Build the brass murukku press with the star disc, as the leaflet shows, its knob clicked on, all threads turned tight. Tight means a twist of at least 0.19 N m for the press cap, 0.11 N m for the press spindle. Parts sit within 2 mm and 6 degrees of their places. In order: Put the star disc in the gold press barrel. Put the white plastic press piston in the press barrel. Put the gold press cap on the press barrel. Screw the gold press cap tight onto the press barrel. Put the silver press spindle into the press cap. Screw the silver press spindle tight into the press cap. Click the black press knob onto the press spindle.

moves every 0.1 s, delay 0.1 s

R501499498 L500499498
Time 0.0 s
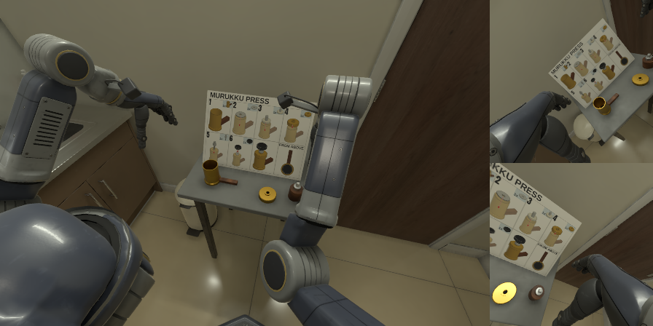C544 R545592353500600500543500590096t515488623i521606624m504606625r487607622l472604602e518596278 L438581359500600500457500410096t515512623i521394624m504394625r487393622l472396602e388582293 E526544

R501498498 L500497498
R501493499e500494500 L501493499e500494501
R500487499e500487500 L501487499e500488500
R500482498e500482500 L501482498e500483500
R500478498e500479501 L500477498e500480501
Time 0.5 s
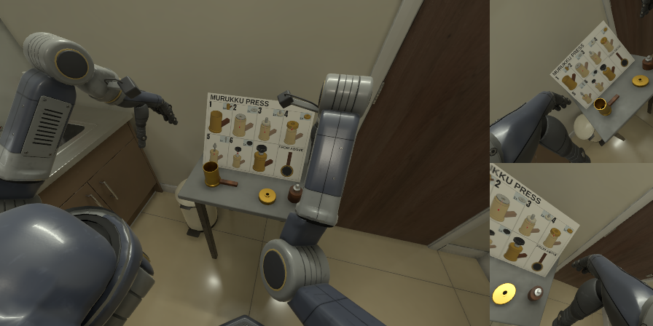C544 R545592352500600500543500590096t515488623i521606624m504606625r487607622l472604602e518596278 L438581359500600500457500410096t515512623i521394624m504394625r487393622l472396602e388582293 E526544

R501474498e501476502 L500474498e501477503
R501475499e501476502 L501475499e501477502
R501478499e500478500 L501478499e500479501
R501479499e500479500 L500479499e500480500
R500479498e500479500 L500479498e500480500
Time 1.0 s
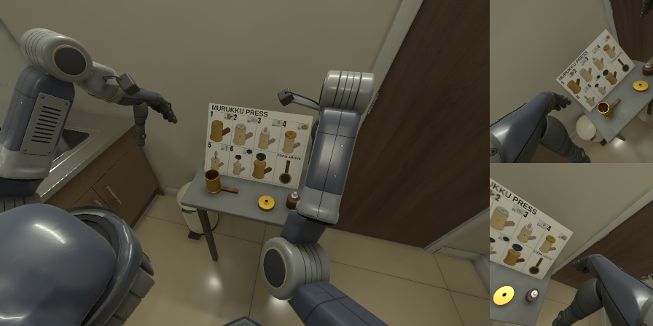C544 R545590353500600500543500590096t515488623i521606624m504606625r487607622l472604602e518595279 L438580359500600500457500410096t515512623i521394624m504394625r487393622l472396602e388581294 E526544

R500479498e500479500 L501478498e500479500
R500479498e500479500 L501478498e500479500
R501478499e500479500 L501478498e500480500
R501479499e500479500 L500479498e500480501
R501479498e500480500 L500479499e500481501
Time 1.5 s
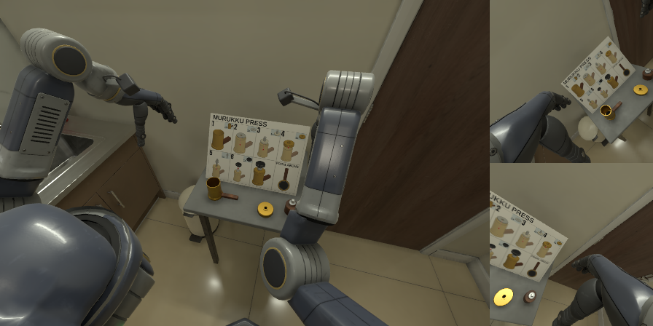C544 R545590353500600500543500590096t515488623i521606624m504606625r487607622l472604602e518595279 L438579359500600500457500410096t515512623i521394624m504394625r487393622l472396602e388581294 E526544

R500480498e501481500 L501480499e500481501
R500480498e501481500 L501480498e500481500
R501480498e500480500 L501479498e500481500
R501480498e500480500 L500480498e500481500
R501481499e500481500 L500481498e500482500
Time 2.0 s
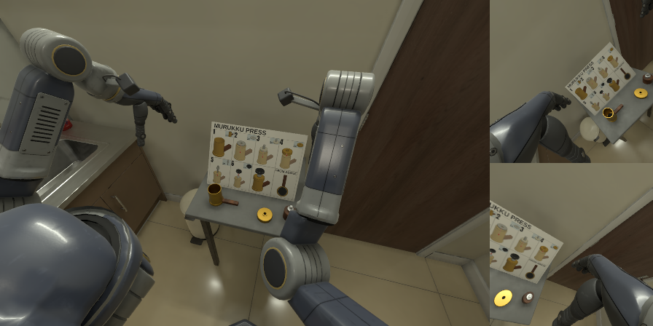C544 R545590352500600500543500590096t515488623i521606624m504606625r487607622l472604602e518595279 L438579359500600500457500410096t515512623i521394624m504394625r487393622l472396602e388581294 E526544

R501485499e500484499 L501485498e501485499
R500490498e500488498 L501490499e501489499
R500496498
hold
hold
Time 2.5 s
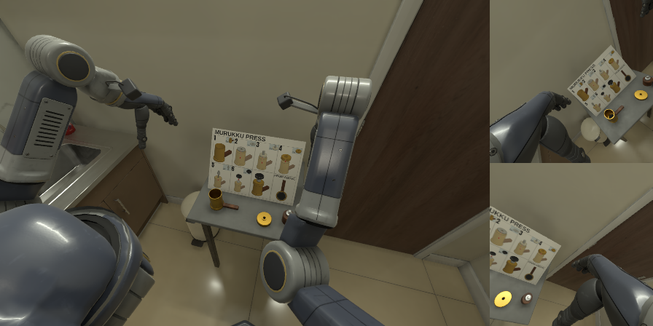C544 R545592353500600500543500590096t515488623i521606624m504606625r487607622l472604602e518596278 L438582359500600500457500410096t515512623i521394624m504394625r487393622l472396602e388582293 E526544

hold
L501498498
E497502
E479511
E450525
E422539
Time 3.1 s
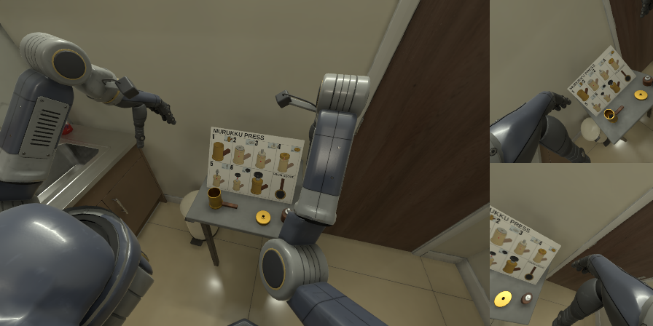C546 R539592355500600500539500592096t515488623i521606624m504606625r487607622l472604602e516596279 L432581356500600500461500408096t515512623i521394624m504394625r487393622l472396602e385581288 E523546

E411544
E422539
E450525
hold
hold
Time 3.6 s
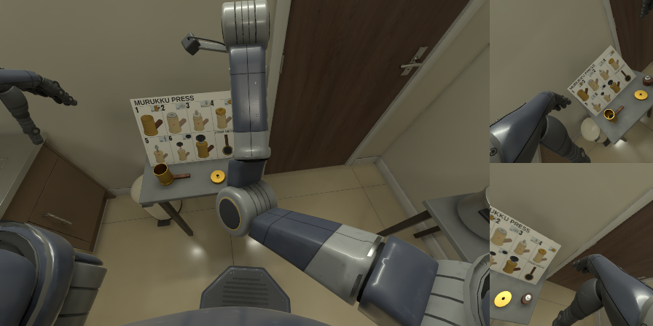C557 R490588364500600500502500600096t515488623i521606624m504606625r487607622l472604602e496592285 L390577325500600500498500400096t515512623i521394624m504394625r487393622l472396602e372578244 E501557

hold
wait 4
Rr500498500
Ri501500500m501500500r500475500l501490505
Ri502500500m502500500r501445484l504460505
Rr502440459l507438484
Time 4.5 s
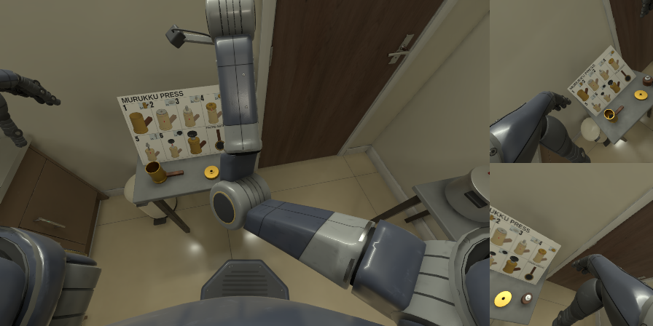C557 R487588364500600500500500600096t515488623i522605624m504606625r487592622l472599605e495592285 L388577323500600500500500400096t515512623i521394624m504394625r487393622l472396602e371578242 E500557

Ri502500500r503460446l506447457
Rr502485464l503474455
Rr501498486l500497472
Rr500500498l500500493
Rr500501496l500500496
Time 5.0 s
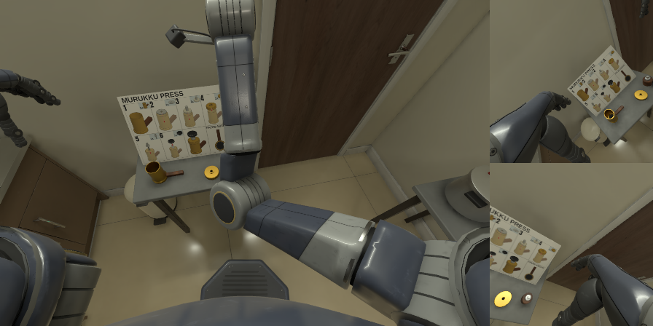C557 R487588364500600500500500600096t515488623i524605624m506606625r490539570l478539562e495592285 L388577323500600500500500400096t515512623i521394624m504394625r487393622l472396602e371578242 E500557

Li499500500m500508500r500502501
Rr500500498l501500498 Li497500500m500530494r500525500l501510505
Rr500500499l501500499 Li495500500m501553474r501555484l504540505
Li495500500m502552453r502560458l507562484
Lm502532456r502540445l506553458
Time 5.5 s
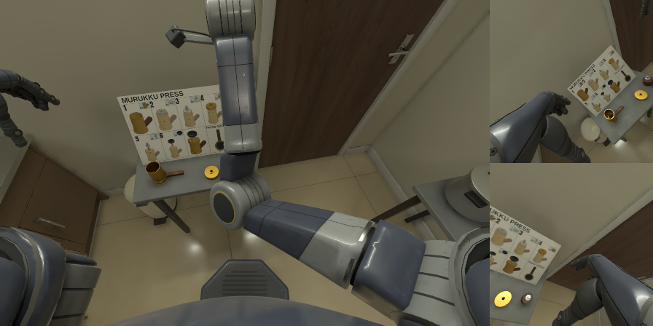C557 R487588364500600500500500600096t515488623i524605624m506606625r490540567l479538560e495592285 L388577323500600500500500400081t515512623i517395624m505437611r488434616l474421610e371578242 E500557

Lr501514461l503527456
Lm501501492r501502483l500504472
Lm500500498r501500496l500500492
Ll501500498
Ll501500498
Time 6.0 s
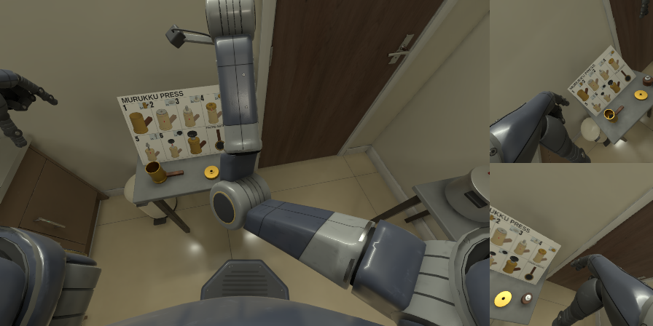C557 R487588364500600500500500600096t515488623i524605624m506606625r490540566l479539559e495592285 L388577323500600500500500400072t515512623i515395624m506456575r491460567l479462561e371578242 E500557

Ll500499497
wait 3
R502499499
R502497501501499500500
R504495504502498500500
R506493506503496501500e507501508
R507491509504495501500e511502512
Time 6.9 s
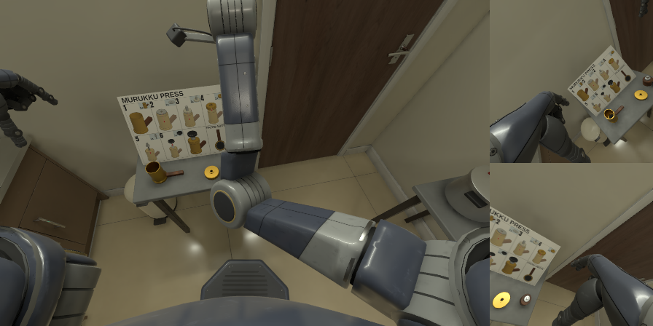C557 R488587365500600502498498600096t515488623i524605624m506606625r490540566l479539559e496592286 L388577323500600500500500400072t515512623i515395624m506456575r491460567l478461560e372578242 E500557

R509490511505494500500e514502514
R511488513506492500500e516502516
R513486514508491500500e519502518
R514484515509490499500e522502519
R515483516509488498500e526502520
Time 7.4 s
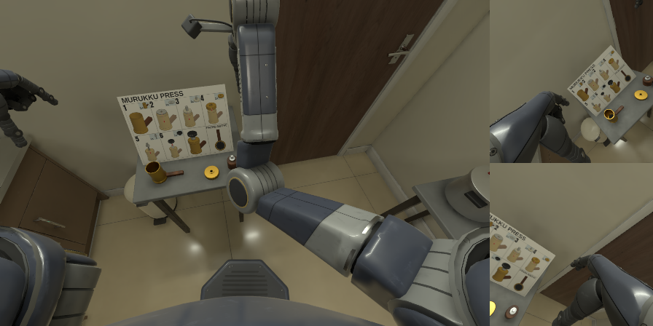C557 R493580373500599513483487598096t515488623i524605624m506606625r490540566l479539559e506593295 L388577323500600500500500400072t515512623i515395624m506456575r491460567l478461560e371578242 E500557

R517483516510487497500e529502521
R519483514510486496500e533503520
R520484512511485495500e537503519
R521485511511484494500e540503517
R521489509510483493500e543503515
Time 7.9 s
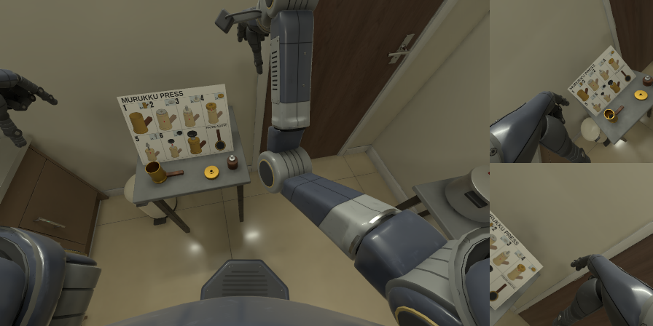C557 R502571382502595532457472586096t515488623i524605624m506606625r490540566l479539559e524595306 L388577323500600500500500400072t515512623i515395624m506456575r491460567l478461560e371578242 E500557

R521492506510483492500e547503512
R523496503510482492500e550504508
R524499500508482492500e551503505
R527503498506484492500e552502501
R530507496505486493500e553502497
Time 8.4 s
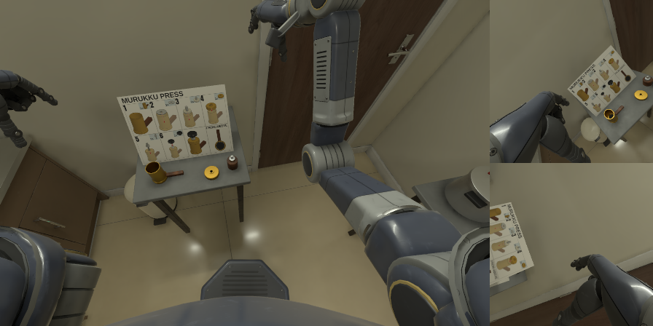C557 R514569386504587549428469562096t515488623i524605624m506606625r490540566l479539559e551596310 L388577323500600500500500400072t515512623i515395624m506456575r491460567l478461560e371578242 E500557

R535512493502489495500e553502492
R540515491499494496500e552502487
R544517490497498497500e551500483
R547519488495501498500e549499480
R550521485494504499500e546499476
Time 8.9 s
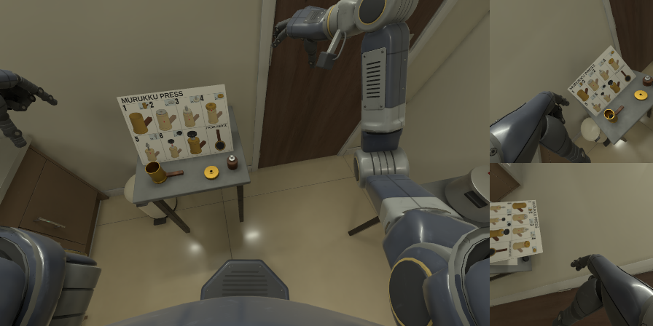C557 R534577382506587550418476551096t515488623i524605624m506606625r490540566l479539559e579597302 L388577323500600500500500400072t515512623i515395624m506456575r491460567l478461560e371578242 E500557

R551523483492506499500e543499473
R549524480491506500500e540498470
R546524478491506501500e536498468
R544525476491507502500e532498467
R540524474490507502500e528498466
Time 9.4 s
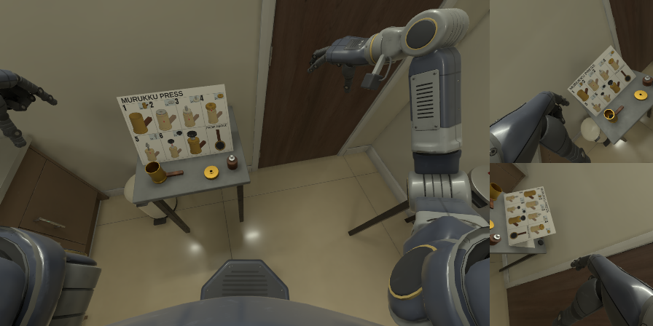C557 R560590372510593535424485563096t515488623i524605624m506606625r490540566l479539559e600597285 L388577323500600500500500400072t515512623i515395624m506456575r491460567l478461560e371578242 E500557

R536523472490507503500e524497466
R532523472491506504500e521497467
R529522472491506504500e517498468
R526519472491506504500e514498470
R522517474492506504500e511498472
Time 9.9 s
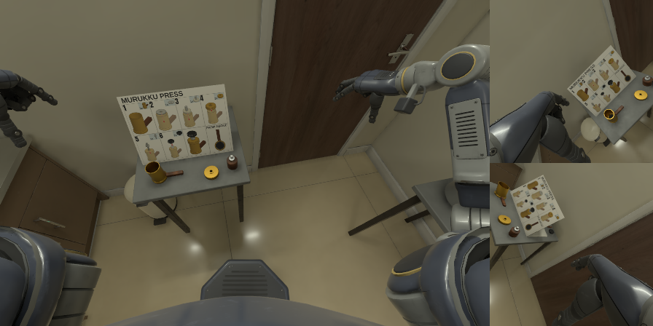C557 R578603357507598517433492574096t515488623i524605624m506606625r490540566l479539559e611596266 L388577323500600500500500400072t515512623i515395624m506456575r491460567l478461560e371578242 E500557

R518516476493505504500e509498475
R514513478494504504500e507498477
R512511480495504503500e505499480
R510509483496504503500e503499485
R507507486496503503500e503499488
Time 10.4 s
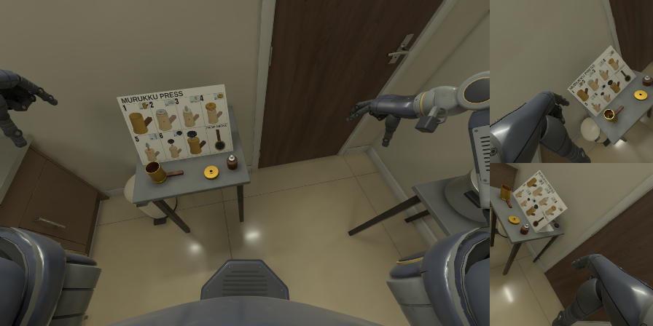C557 R587611345501600506440496580096t515488623i524605624m506606625r490540566l479539559e614596254 L388577323500600500500500400072t515512623i515395624m506456575r491460567l478461560e371578243 E500557

R505505490497502502500e502498491
R503503494e501499495
R501501497e500500498
hold
hold
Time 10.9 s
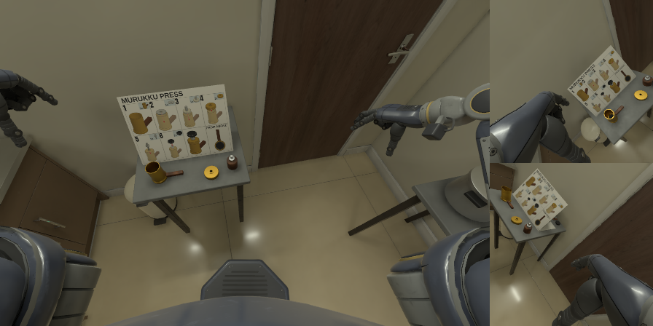C557 R588613341499600502442498582096t515488623i524605624m506606625r490540566l479539559e615595251 L388577323500600500500500400072t515512623i515395624m506456575r491460567l478461560e371578242 E500557

hold
hold
R500499498
hold
R500499498
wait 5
B500498503
B501495509
R501499499500500501500 B503490517
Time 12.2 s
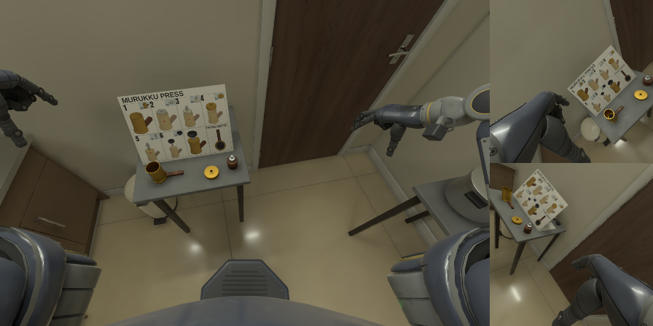C557 R588613341499600502442498582096t515488623i524605624m506606625r490540566l479539559e615596251 L388577324500600500500500400072t515512623i515395624m506456575r491460567l478461560e371578243 E500557

B504485525
B505481533
B507477540
B508473547
B509469553
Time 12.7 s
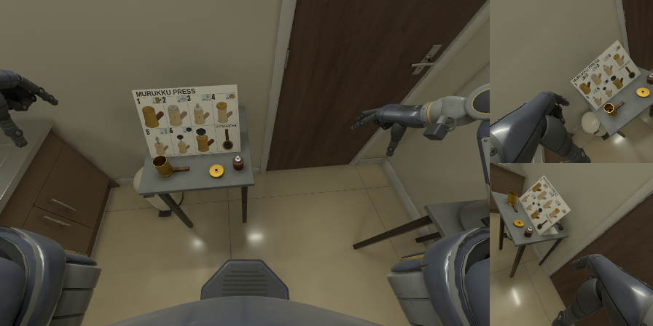C557 R588613341498600502442497582096t515488623i524605624m506606625r490540566l479539559e615596251 L388577324500600500500500400072t515512623i515395624m506456575r491460567l478461560e371578243 E500557

B510466559
B512464564
B513461569
B513458573
B514456577
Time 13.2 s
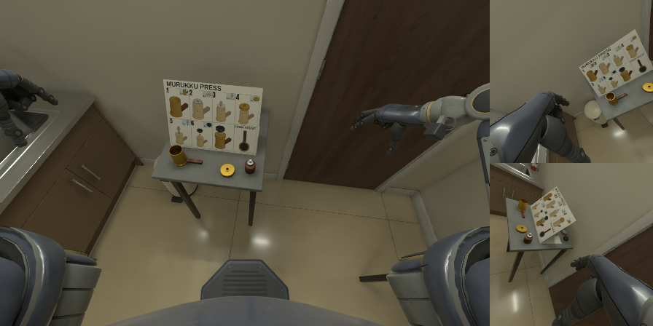C557 R588613341498600502442497582096t515488623i524605624m506606625r490540566l479539559e615596251 L388577324500600500500500400072t515512623i515395624m506456575r491460567l478461560e371578243 E500557

B515455579
B515454581
B515454582
B516453583
B516453583
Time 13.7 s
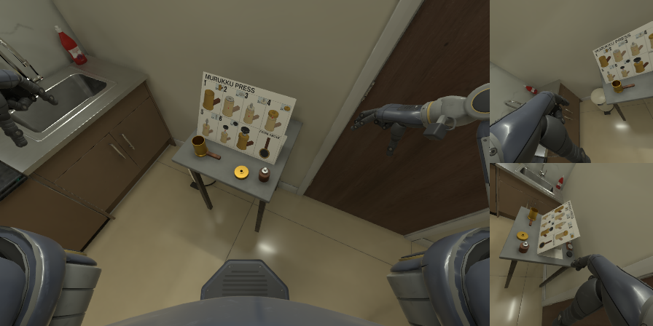C557 R588613341498600502442497582096t515488623i524605624m506606625r490540566l479539559e615596252 L388577324500600500500500400072t515512623i515395624m506456575r491460567l478461560e371578243 E500557

B515453582
B515455580
B515456577
B514458574
B512460570
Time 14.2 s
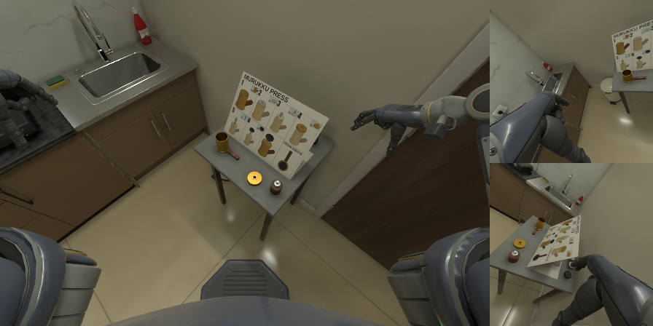C557 R588613341498600502442497582096t515488623i524605624m506606625r490540566l479539559e615595252 L388577324500600500500500400072t515512623i515395624m506456575r491460567l478461560e370578243 E500557

B511463566
B511466560
B510469554
B508472548
B507476542
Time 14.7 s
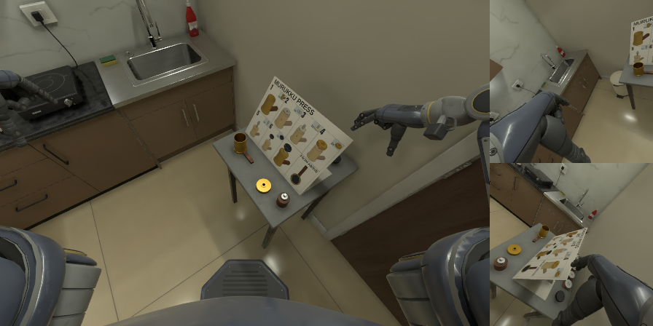C557 R588613341498600502442497582096t515488623i524605624m506606625r490540566l479539559e615595251 L388577323500600500500500400072t515512623i515395624m506456575r491460567l478461560e370578242 E500557

B506480535
B504484528
B503489520
B502493512
hold
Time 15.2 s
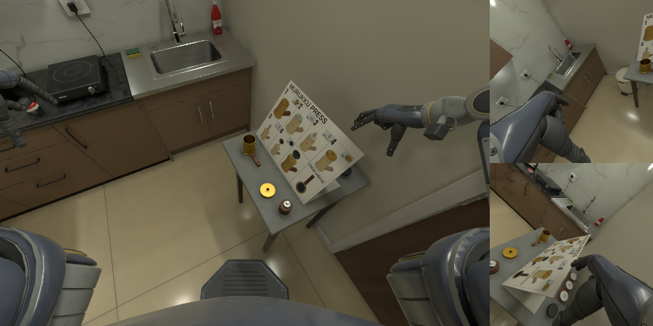C557 R588613341498600502442497582096t515488623i524605624m506606625r490540566l479539559e614596251 L388577323500600500500500400072t515512623i515395624m506456575r491460567l478461560e370578242 E500557

hold
hold
hold
hold
hold
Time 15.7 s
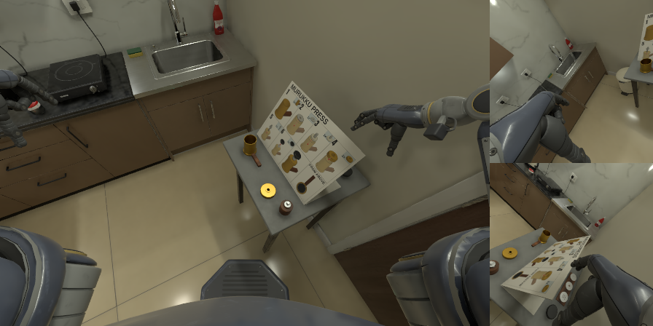C557 R588613341498600502442497582096t515488623i524605624m506606625r490540566l479539559e615596251 L388577323500600500500500400072t515512623i515395624m506456575r491460567l478461560e371578243 E500557

hold
hold
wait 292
R500500498
R498501496499502499500
R496504491497506497500
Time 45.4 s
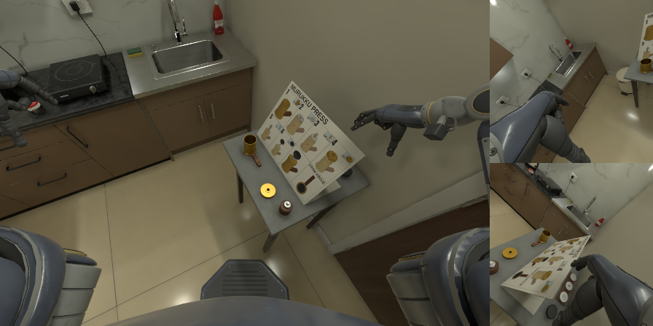C557 R588613340498600502443497582096t515488623i524605624m506606625r490540566l479539559e615596251 L388577323500600500500500400072t515512623i515395624m506456575r491460567l478461560e371578242 E500557

R493506486495511496500
R490507482495515495500
R488506480497518495500
R487504479499520495500
R486501480502520496500
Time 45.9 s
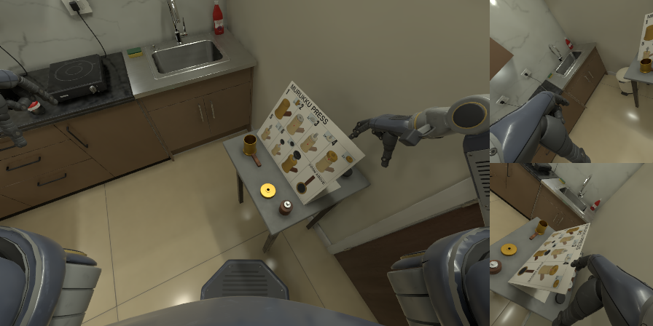C557 R584617332506600495466507594096t515488623i524605624m506606625r490540566l479539559e614598245 L388577323500600500500500400072t515512623i515395624m506456575r491460567l478461560e371578242 E500557

R486497482505519497500
R488495484506517498500e497505490
R490494488506514500500e499501492
R493495491505510501500e498501495
R496497495e499501498
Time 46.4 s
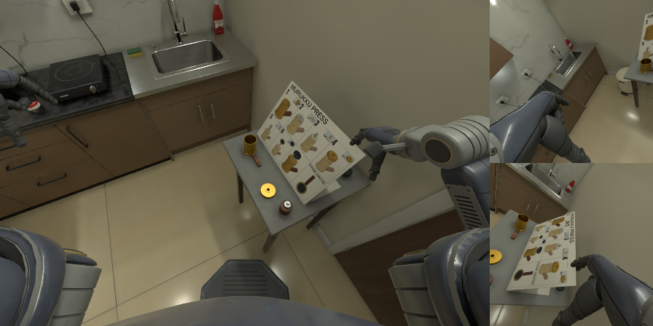C557 R577615325509600502497499600096t515488623i524605624m506606625r490540566l479539559e612601240 L388577324500600500500500400072t515512623i515395624m506456575r491460567l478461560e371578243 E500557

R499499498500501500500
hold
R501500499500500500500
hold
hold
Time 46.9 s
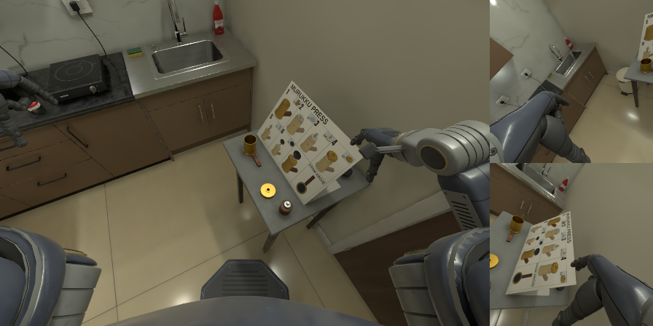C557 R577614324509600502499498600096t515488623i524605624m506606625r490540566l479539559e612601239 L388577324500600500500500400072t515512623i515395624m506456575r491460567l478461560e371578243 E500557

hold
hold
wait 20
Re490516506
Re479530511
Re473534514
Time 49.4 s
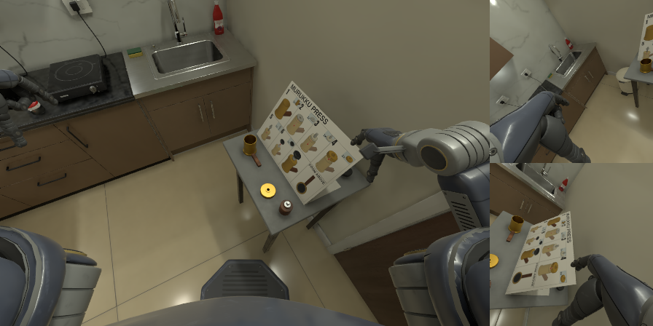C557 R577614324509600503499498600096t515488623i524605624m506606625r490540566l479539559e608607242 L388577324500600500500500400072t515512623i515395624m506456575r491460567l478461560e371578243 E500557

Re472531514
Re471527515
Re471524515
Re472521515
Re473518515
